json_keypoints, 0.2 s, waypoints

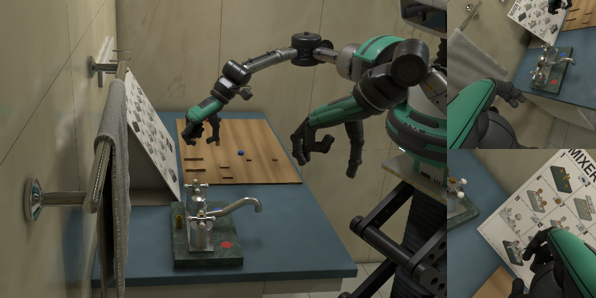R 505 -389 123, 0 -1 -100, 100 -4 0, 17, tips 17 25 106, 17 69 108, 6 44 75, -10 40 66, -21 39 60. L 531 174 320, 0 0 -100, -49 87 0, 69, tips 15 -4 125, 24 -89 126, 6 -89 126, -10 -40 66, -21 -39 60. Base. Camera 1053 780 669, -43 -81 -39, -89 45 5
{"right": {"points": [505.7, -387.3, 243.3, 487.0, -387.9, 123.4, 523.7, -389.4, 123.3], "thumb": [17.4, 24.7, 106.2], "index": [17.0, 69.2, 108.0], "middle": [6.5, 43.7, 74.7], "ring": [-9.8, 40.3, 66.0], "little": [-21.4, 38.8, 59.8]}, "left": {"points": [531.3, 174.7, 439.9, 509.2, 213.4, 319.9, 553.3, 135.6, 320.0], "thumb": [14.8, -4.5, 124.5], "index": [24.0, -88.9, 125.9], "middle": [6.5, -88.8, 125.7], "ring": [-9.7, -40.3, 65.9], "little": [-21.1, -39.3, 59.5]}, "base": [0.0, 0.0, 0.000]}

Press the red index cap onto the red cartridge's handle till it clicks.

{"right": {"points": [482.2, -435.6, 243.5, 462.0, -434.5, 123.8, 498.6, -438.9, 123.2], "thumb": [17.5, 24.7, 106.2], "middle": [6.5, 43.7, 74.8], "ring": [-9.8, 40.5, 65.6], "little": [-21.0, 38.9, 59.5]}, "left": {"points": [531.1, 174.5, 440.1, 509.1, 213.3, 320.0, 553.1, 135.5, 320.1], "thumb": [14.9, -4.6, 124.5], "index": [24.0, -89.1, 125.9], "middle": [6.5, -89.0, 125.7], "ring": [-9.8, -40.3, 65.7], "little": [-20.9, -39.3, 59.5]}}
